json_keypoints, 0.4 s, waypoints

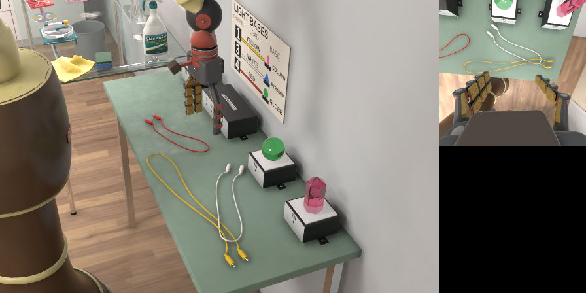R 569 -85 283, 0 -3 -100, 43 -90 2, 108. Base. Camera 505 -1249 1026, 7 81 -58, 100 -8 1
{"arm": {"points": [569.3, -82.1, 403.5, 541.6, -27.6, 282.0, 596.8, -142.8, 285.0]}, "base": [0.0, 0.0, 0.000]}

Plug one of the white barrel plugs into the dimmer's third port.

{"arm": {"points": [619.2, 0.3, 322.8, 597.5, 18.7, 201.2, 651.0, -25.2, 204.7]}}
